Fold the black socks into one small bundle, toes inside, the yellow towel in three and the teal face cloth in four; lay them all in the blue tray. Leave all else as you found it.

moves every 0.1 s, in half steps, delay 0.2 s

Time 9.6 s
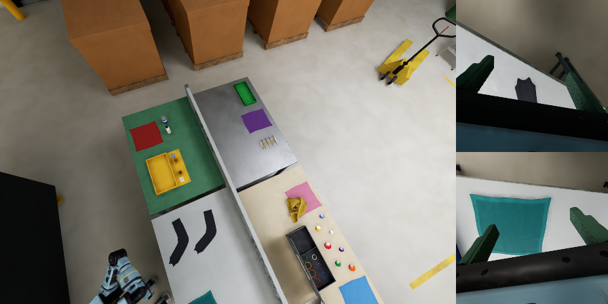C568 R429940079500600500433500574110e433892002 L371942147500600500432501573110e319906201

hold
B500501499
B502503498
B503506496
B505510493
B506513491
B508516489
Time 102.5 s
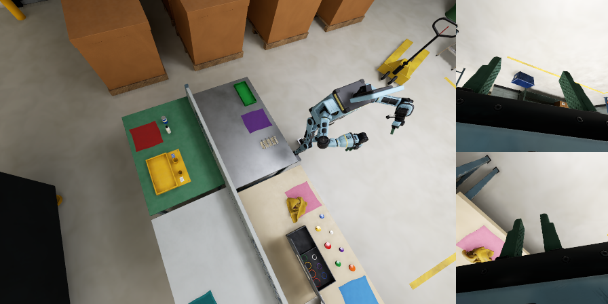C568 R812910417501599486600500508026e739885429 L917881456532586461578500563091e951865526

B551500500
B548500500
B544500500
B541500500
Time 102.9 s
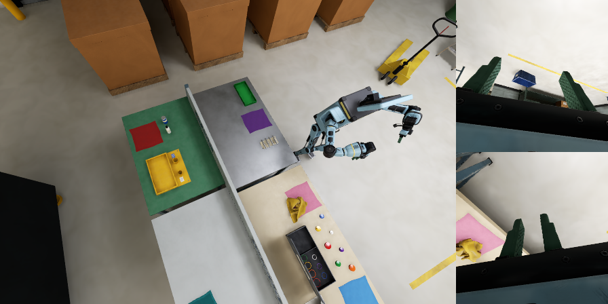C568 R822910395501599486600500508026e749885407 L927881434532587461578500563091e961865504

B537500500
B533500500
B529500500
B525500500
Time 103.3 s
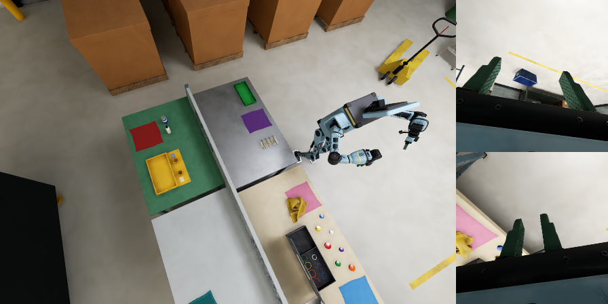C568 R829910379501599486600500508026e756885391 L934881418532587461578500563091e969865488

B521500500
B517500500
B512500500
B508500501
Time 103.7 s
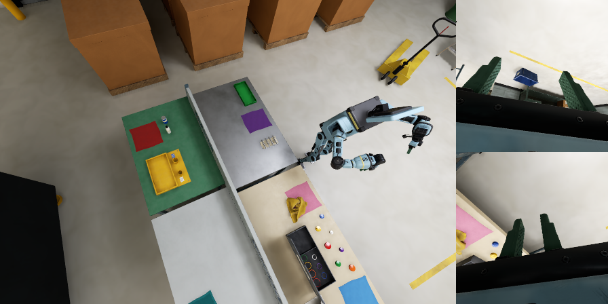C568 R833910371501599486600500508026e761885380 L938881410532586461578500563091e973865477

hold
hold
hold
B501500499
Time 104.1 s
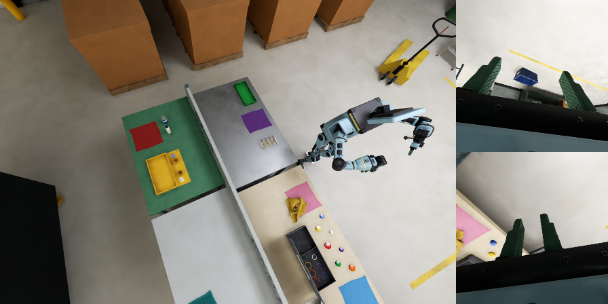C568 R835910367501599486600500508026e763885377 L940881406532586461578500563091e975865474

B504501496
B507502490
B511503483
B515504476
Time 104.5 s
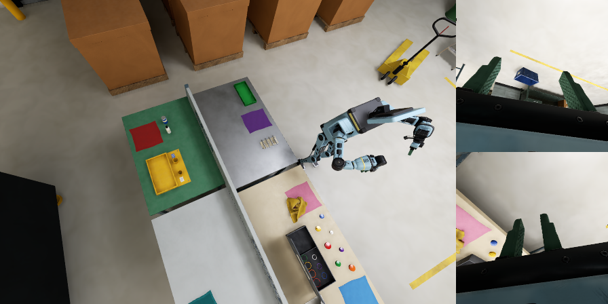C568 R834909367501599486600500507026e763885377 L939881405531586461578500562091e975865473

B520505470
B524506465
B527507459
B530508454
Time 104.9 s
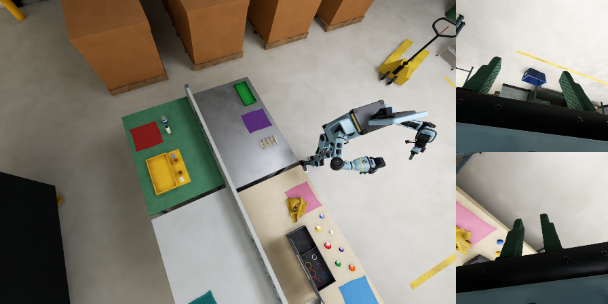C568 R830909362500599486600500499026e759885377 L937881392528586458583500556091e978865459

B533508449
B537509444
B540510439
B543510434
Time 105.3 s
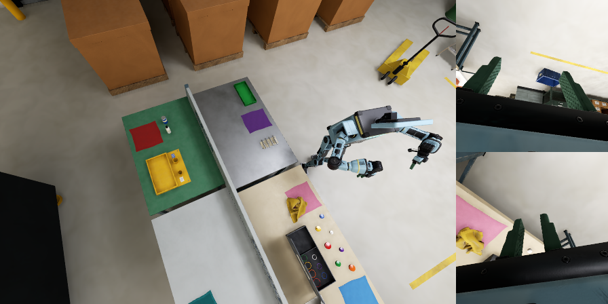C568 R820909354498599486599500485026e753885379 L931881368522586455590500544091e981865430

B546510431
B548511428
B550511425
B551511422
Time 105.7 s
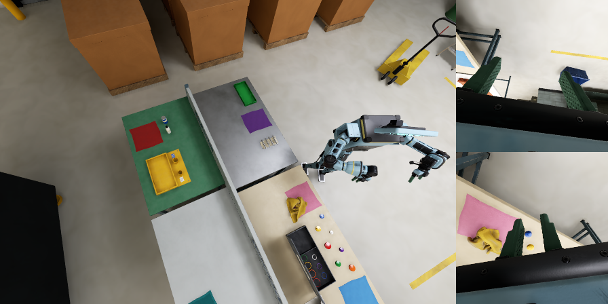C568 R807909346496599486595500468026e745885383 L919881340514586452596500527091e978865388

B553511419
B554512417
B555512417
B556512416
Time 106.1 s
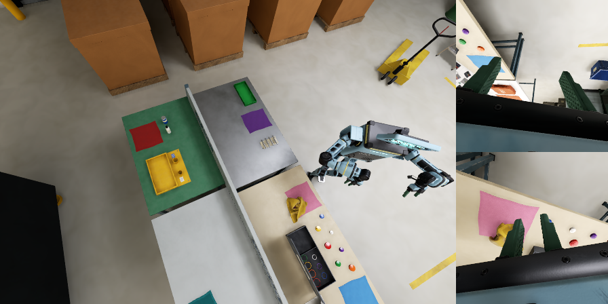C568 R785909338492599488583500444026e736885389 L891881303500586450600500500091e964865339

B556512415
B556512415
B555511416
B555511418
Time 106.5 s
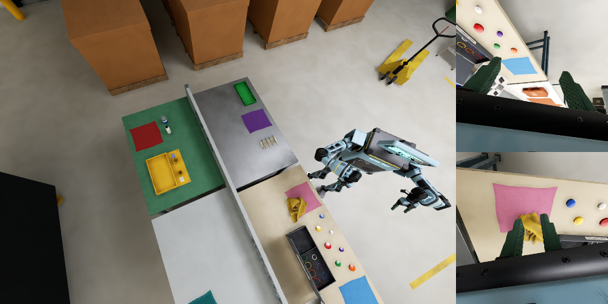C568 R763909336489599490565500424026e728885399 L856881275487587451597500475091e936865292

B554512419
B552512421
B550511423
B549510426
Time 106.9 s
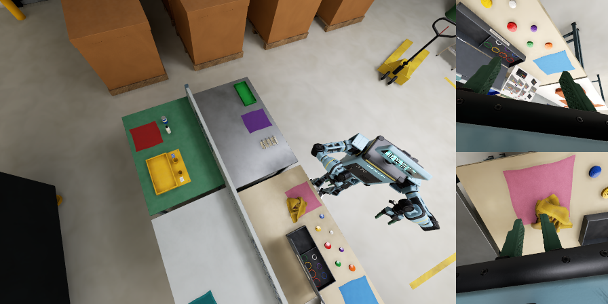C568 R741909340487599493544500410026e723885410 L816881258476587456587500452091e897865254

B547510429
B544510433
B541510437
B538509442
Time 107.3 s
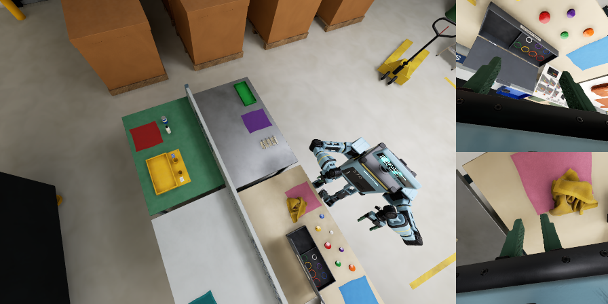C568 R725909348486599496526500403026e721885420 L782881252468587462576500435091e855865230

B535509446
B532508451
B528507457
B525506463
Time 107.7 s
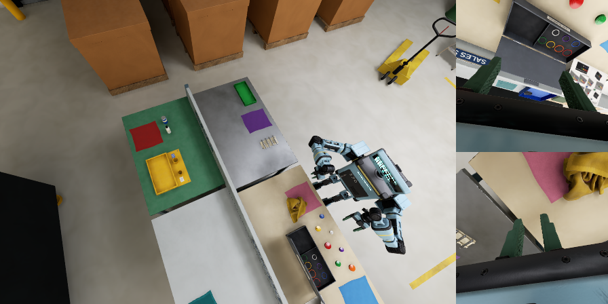C568 R712909357486599499508500400026e721885429 L751881252461587468563500423091e819865217

B521506468
B517505473
B513504480
B509502486
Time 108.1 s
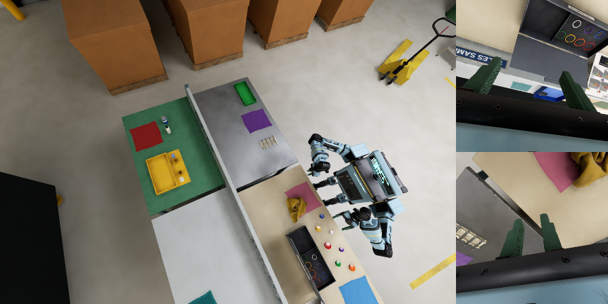C568 R704910364486599500495500400026e722885434 L729881256457587473553500415091e794865212

B505501493
hold
hold
hold
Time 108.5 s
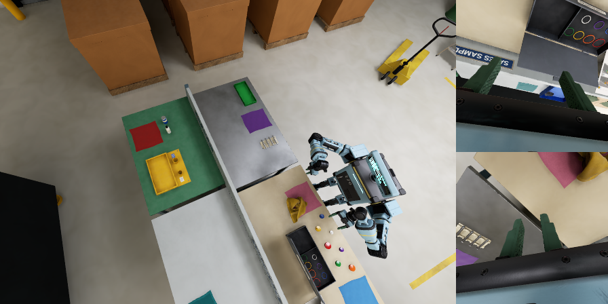C568 R701910367486599501492500400026e722885437 L723881257456587475550500413091e784865212

hold
hold
R501510496498496498500 L501514506502502498490e506496497
R504520489495492497500e503498506 L506532513505504493479e511492494
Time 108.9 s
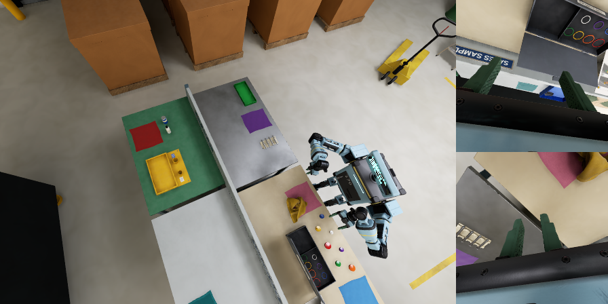C568 R702909367486599501492500400026e722885437 L724881257456586475550500413091e785865212

R507534481493488495500e504492510 L510556523510506488500e515494491
R507546472491484493503e503502508 L513576530516508485490e510512490
R507556470490480492500 L516588534517510483500
R507558468488480492500 L516592536517510481490
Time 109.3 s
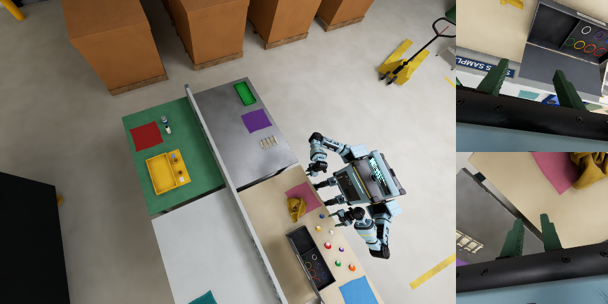C568 R703914364488599497497497400026e723884438 L725888260460589480547501412070e786864211

R508560466488480490500 L516594536517510481500
R511560468488480490500 L519594537519510480490
R511558468488478492500 L519594537519510480500
R511558468488478492500 L519594537517512481495
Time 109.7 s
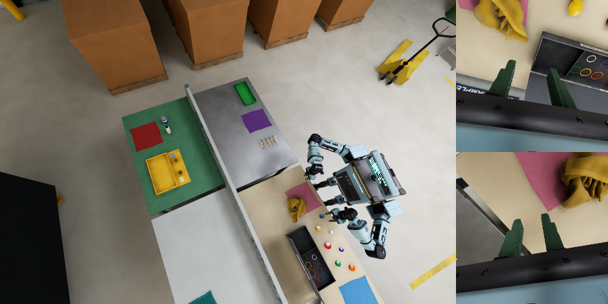C568 R705928356498599487513488402029e723891437 L729910269473596496541507409043e786872209

R509556470488480492500 L516590536517512483500e496542503
R509552472488482492500 L516582532515508483500
R506538479493488493500 L512560524512506488500
R506526487495492497500 L509538517509504492500
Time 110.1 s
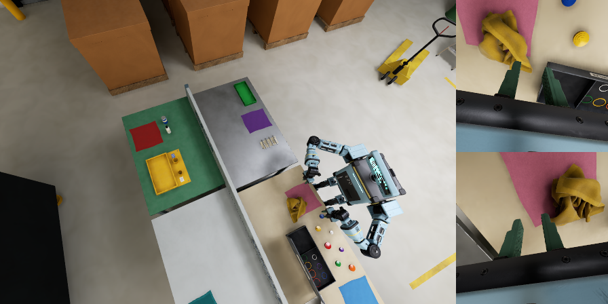C568 R707939350505598480526479406029e723898435 L732928276486599509535513407034e785883209

R503510493 L503518508
hold
R500500500500500500500 L500500500500500500500
hold
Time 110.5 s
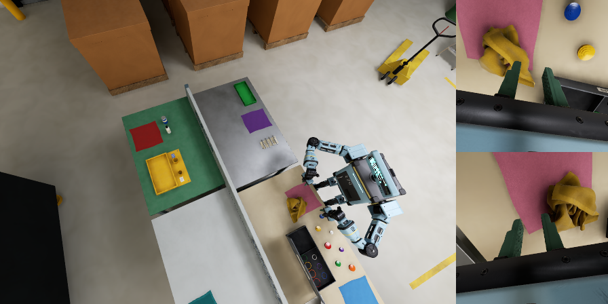C568 R708945347510597476532474409029e724902434 L734938280493598516533517407034e784888210

R500502500498500498500 L498502498
R500506498493500497500 L489508494
R499514494487502498500 L476518490498500498500
R500526490479506496500 L456532483495502497500
R500536486470508493500 L439546478493500497500
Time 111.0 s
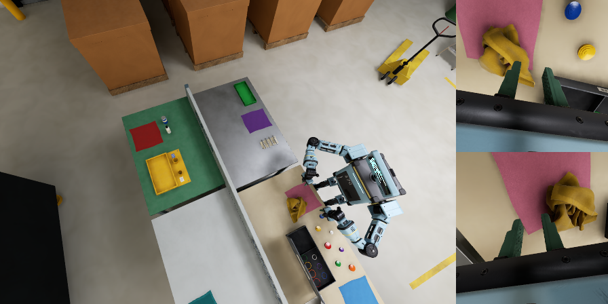C568 R708946347511596474532472409029e724903435 L733939279493598516533517407034e784889210

R500542486464508492500 L430554474493500497500
R499542484462510492500 L426556472493500497500
R499542484462510492500 L426556470491500497500
R499542484460508491500 L424556471492500499500
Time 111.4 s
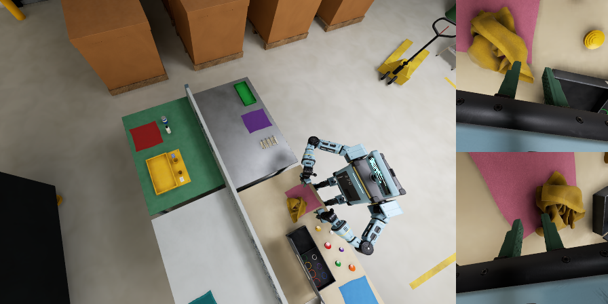C568 R708953344514588455525453416029e730910440 L721948275496599512533512407034e779892214

R499542484460508491500 L424558473492500499500
R497542484462510492500 L426558472491500497500
R498538486464510492500 L428552472493500497500
R500536488466508494500 L433550475494500499500
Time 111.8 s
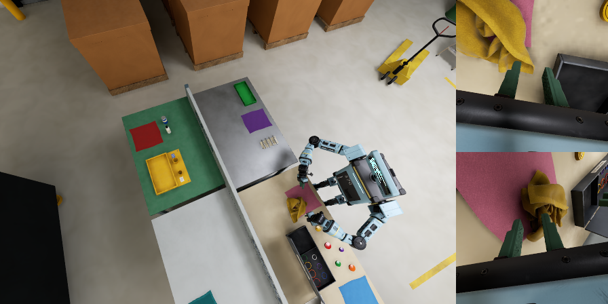C568 R708963340516570430516429432029e738919446 L705961268498600506533506406034e770897223

R501528492473506495500 L450538480494500501500
R499518494483504497500 L467524487496500501500
R499506496492502499500 L483510495
hold
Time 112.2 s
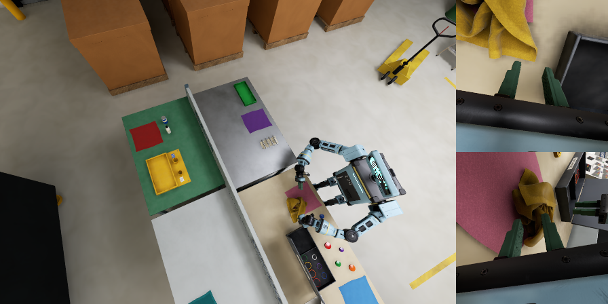C568 R708970338514550415508413451029e746929446 L692971262500600501533501406034e762901235

hold
R500500500
R500502498 L500504500
R502512489 L500518498
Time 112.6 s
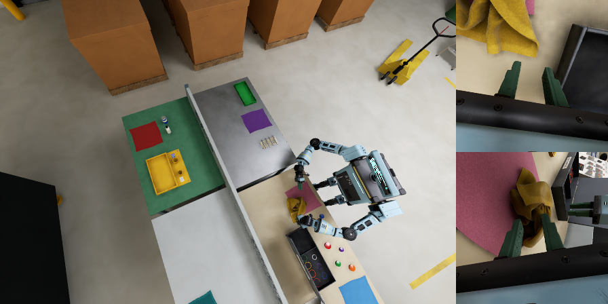C568 R708971337513547413507412454029e747931446 L690973262500600500533500406034e761902237

R506526477 L500536498
R510538464e495518470 L500554498
R510542454500502500500e493522463 L498564498
R509534456 L498560498
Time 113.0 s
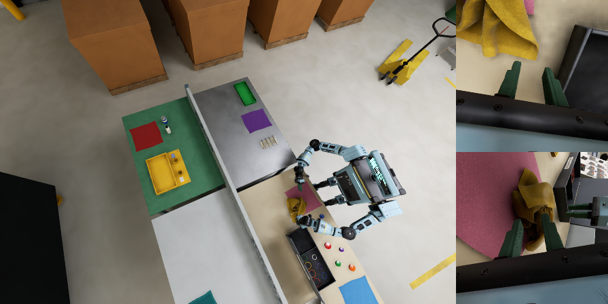C568 R709975334514547413507412454029e747933443 L690978261500600500533500406034e761904238

R509520460 L500548498
R504506465 L500532498
R504500467 L500528500
R503494473 L500522502
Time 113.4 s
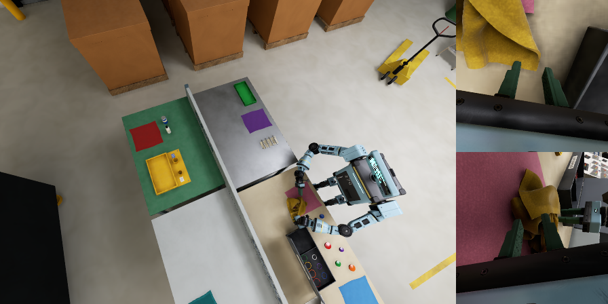C568 R711981324513547412507412454029e746937436 L689990261500600500533500406034e760910243

R502484479 L500514500
R502484487 L500508500
R503488491500500500492 L500508500500498500489
L499508504
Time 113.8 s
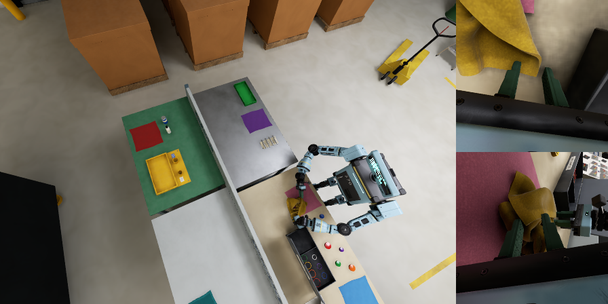C568 R711979319513547413507412454029e744937432 L689993261500600500533500406034e760912245

R498498498500500500488 L497508509498500498485
L498508513
R498498500500500500494 L498508511500500498494
R498498500500500500494 L499508508500500500494
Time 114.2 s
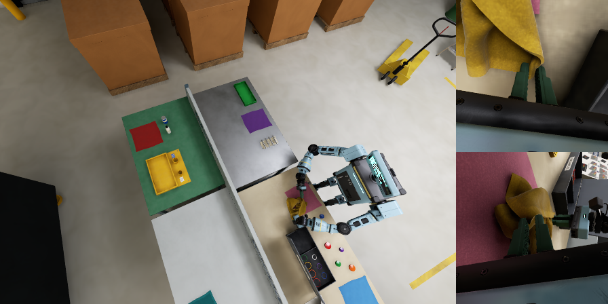C568 R712978318513547413507412454012e743937432 L689993262500600500533500406012e759912247

R498500500500500500495
hold
hold
hold
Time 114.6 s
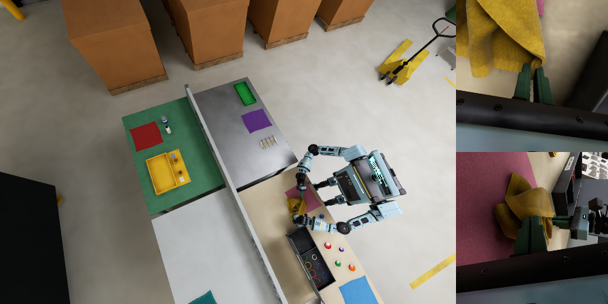C568 R711978318513547413507412454001e743937432 L688993263499600500534500406007e759912248

hold
hold
hold
hold
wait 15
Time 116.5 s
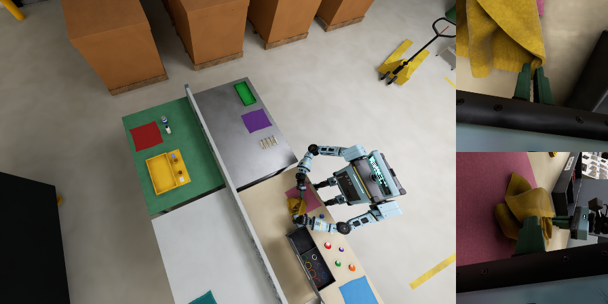C568 R711978318513547413507412454000e743937432 L688993263499600500534500406007e759912248

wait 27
R497500509500500500510
R495500517500500500520
R492502526
R493504532500500500518
R494506534
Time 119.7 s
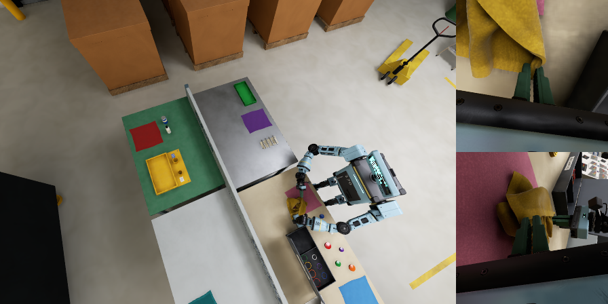C568 R711978320513547413507412454012e743936433 L688993263499600500534500406007e759912248

R495508531
R496506523
R495504517
hold
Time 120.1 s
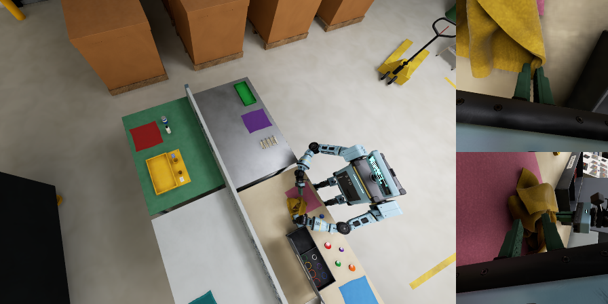C568 R710979327513547413507412454030e745936437 L688993263499600500534500406007e759912248

hold
hold
hold
R504508489499494508500
R508514478497490517500
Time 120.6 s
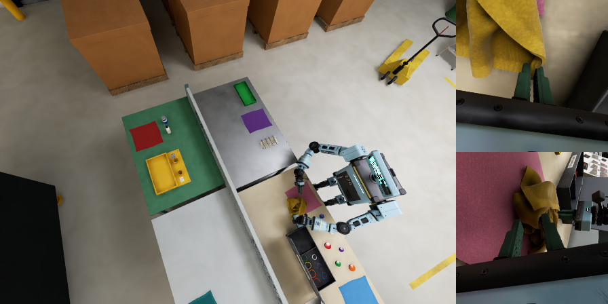C568 R709979329513547413507412454030e746936438 L688993263499600500534500406007e759912248

R511516472496488523500
R511516470498488523500
R509510470498492514500
R505504471499496506500
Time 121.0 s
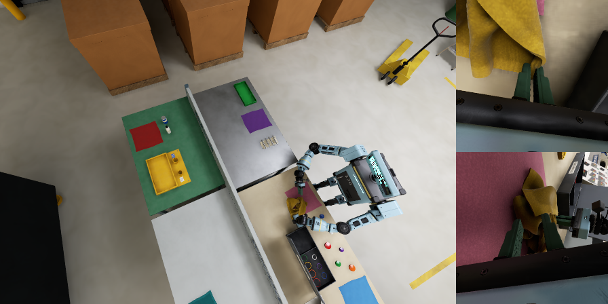C568 R711981325513547412520412456030e747938435 L688993263499600500534500406007e759912248

R501500473
R501498473
R502494479
R503490483
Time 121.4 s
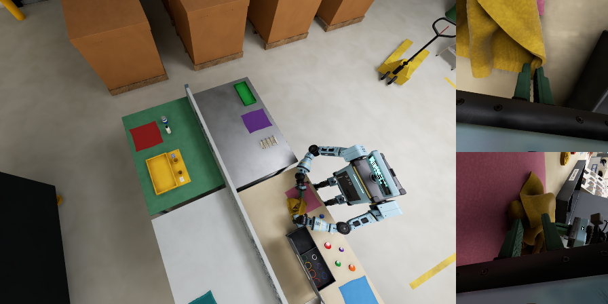C568 R713983319514547413527414458030e746940431 L688993263499600500534500406007e759912248

R502486487
R500486490
hold
hold
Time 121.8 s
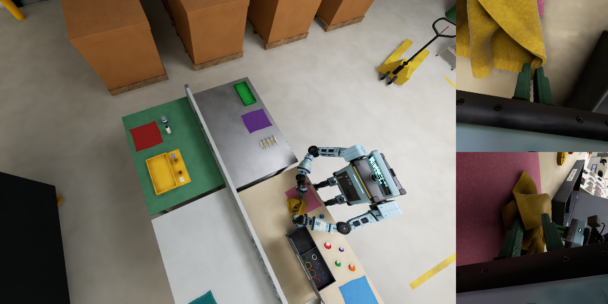C568 R713981315514547413527414458030e744940429 L688993263499600500534500406007e759912248

hold
hold
R500500498500500500491
R499500496500500500482
R499500496
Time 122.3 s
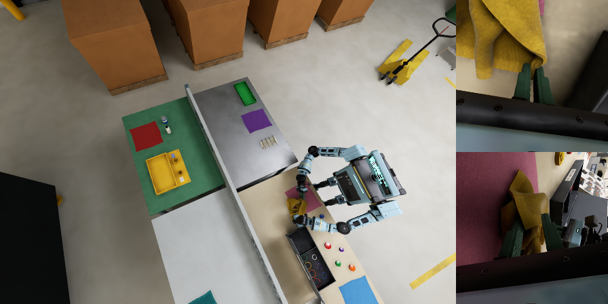C568 R713980315514547413527414458030e744939428 L688993263499600500534500406007e759912248

hold
R500500498500500500494
R500500498500500500494
hold
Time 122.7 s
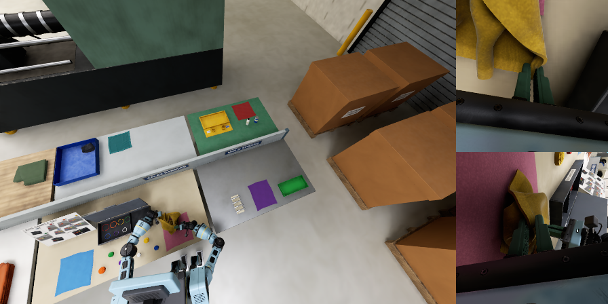C564 R385944247412547491456414475012e497903211 L335958275500600501404500471007e316876205

hold
hold
R500502502500500500490
hold
hold
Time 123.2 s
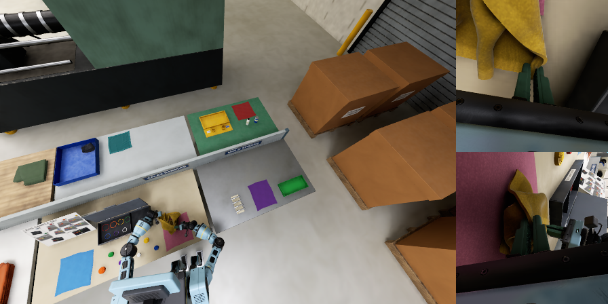C564 R384944247412547491456414475005e497903211 L335958275500600501404500471007e316876205

R500500500
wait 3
R500490500 L502494498
R500476500 L502478498
R500462502e514478515 L500458498
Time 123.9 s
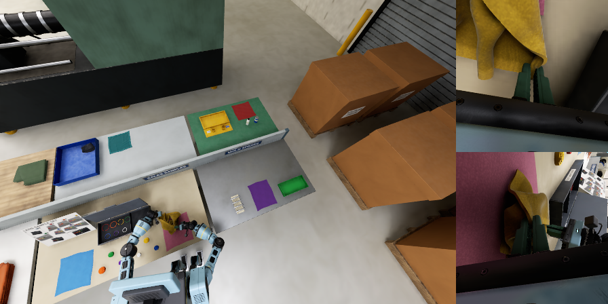C564 R384944247412547491456414475005e497904211 L335957274500600501404500471007e316876205

R500452500 L502442498
R500450498 L501438496
R500450498 L501438496
R500450498 L501440496
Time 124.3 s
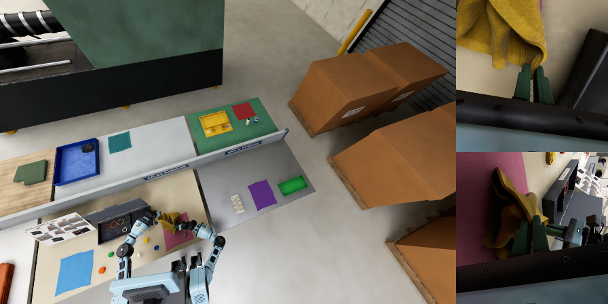C564 R385935247412547491456414475005e499900214 L336948274500600501404500471007e311872204

R500450500 L502440498
R500460500 L500450498
R500472500 L502466498
R500486500 L502484498
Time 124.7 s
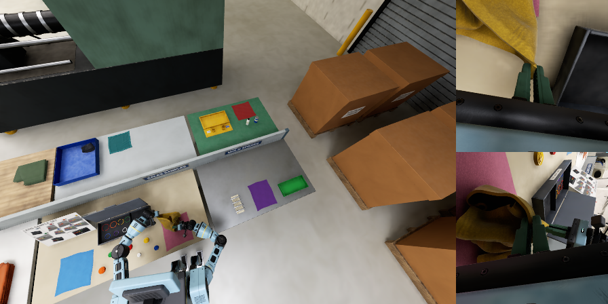C564 R384924247412547491456414475005e502895216 L336934273500600501404500471007e306865204

L500496500
hold
hold
hold
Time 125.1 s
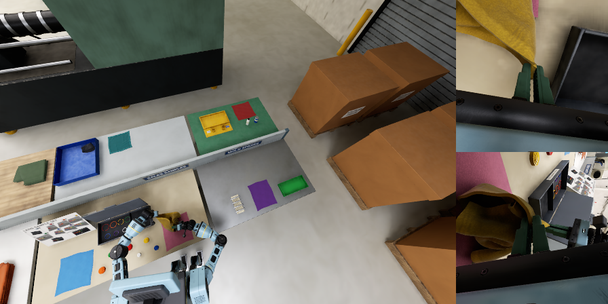C564 R384921247412547491456414475005e502893217 L336931273500600500404500471007e305863204

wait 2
R503484505503504493500 L500480498502494500500
R509464510503508487500 L502456498506486499500
R514440515505510478500 L503428497512476497500
R519428518506514472500 L505416495514470497500
R519420522505516468500 L503404495514466497500
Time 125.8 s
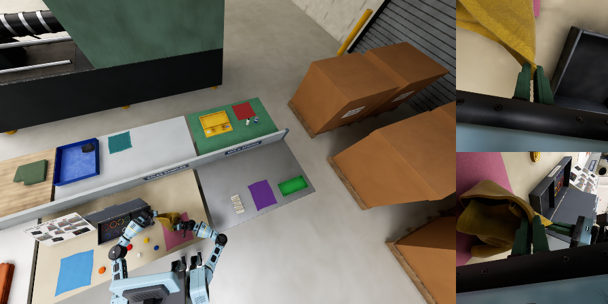C564 R385917249414551495452416475005e503890219 L336926273500600503406501466007e303861203

R519424522505516468500 L503408495514468497500
R516436517504512474500 L503426497512474497500
R513454511504508483500 L502446498508480498500
R506478507502506491500 L502472500
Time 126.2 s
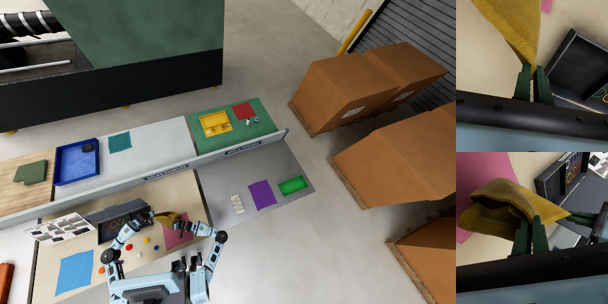C564 R389901253428569506432430478004e502876228 L337906272501599514416508446007e296852200

R501492504
R500500502500500498500 L500500500500500500500
hold
hold
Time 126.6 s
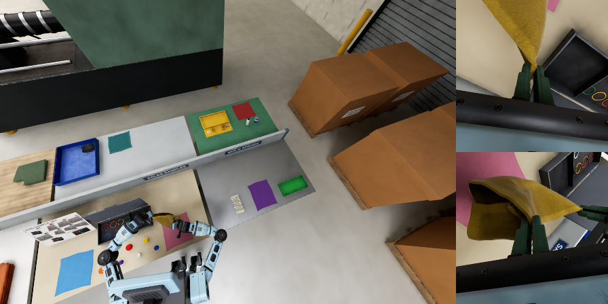C564 R391895255434574511426436480004e501871230 L337899272500599517422511439007e294849199

hold
hold
hold
hold
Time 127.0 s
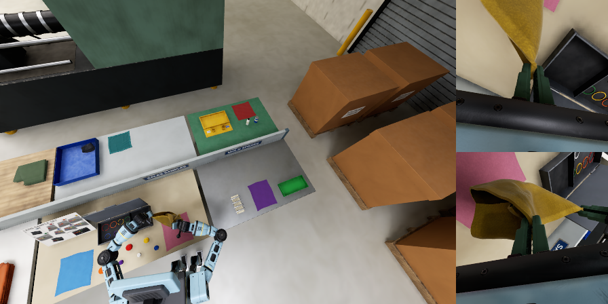C564 R391895255434574510425437480004e501871230 L337899272500598518422511439007e294849199

hold
hold
hold
hold
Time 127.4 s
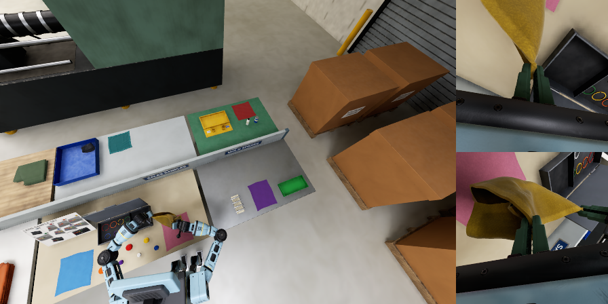C564 R391895255434574510425436480004e501871230 L337899272500598517422511439007e294849199

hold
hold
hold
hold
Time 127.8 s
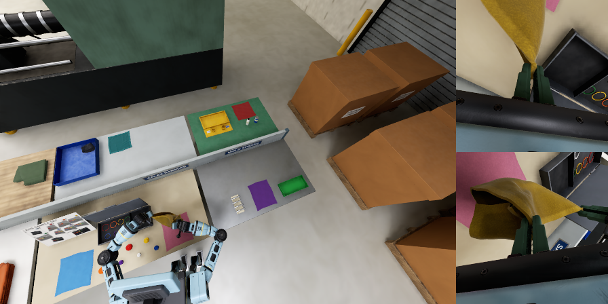C564 R391895255434574510425436480004e501871230 L337899272500598517422511439007e294849199

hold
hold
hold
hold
